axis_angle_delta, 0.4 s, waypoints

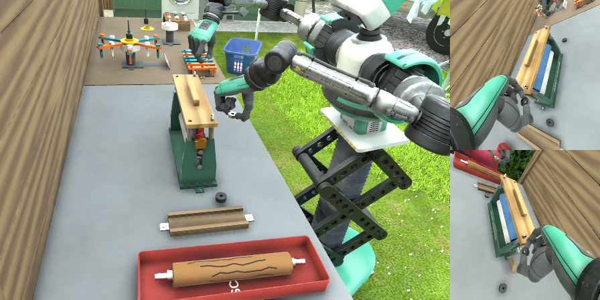R 521 -194 243, 3 3 -100, 66 75 4, 8, tips 18 30 106, 18 61 108, 6 45 64, -10 42 57, -21 41 52. L 519 201 244, 3 -4 -100, -67 74 -5, 8, tips 18 -30 106, 18 -62 109, 6 -45 65, -10 -42 58, -22 -41 53. Base. Camera 741 958 664, -23 -80 -55, -97 22 8

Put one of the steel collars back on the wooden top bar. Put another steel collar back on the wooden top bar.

right position: 3.8 4.5 -0.6; rotation: -0.03 0.06 1.00 2.9; gripper: 0.0; thumb: 0.0 0.2 -0.1; index: 0.0 -0.4 -0.2; middle: 0.0 0.0 0.0; ring: 0.0 0.0 0.0; little: 0.1 0.0 0.0
left position: 3.9 -4.4 -0.6; rotation: 0.04 0.02 -1.00 3.1; gripper: 0.0; thumb: -0.1 -0.2 -0.1; index: 0.1 0.5 -0.2; middle: 0.0 0.0 0.0; ring: 0.0 0.0 0.0; little: 0.1 0.1 0.1
base: 0.0 0.0 0.0
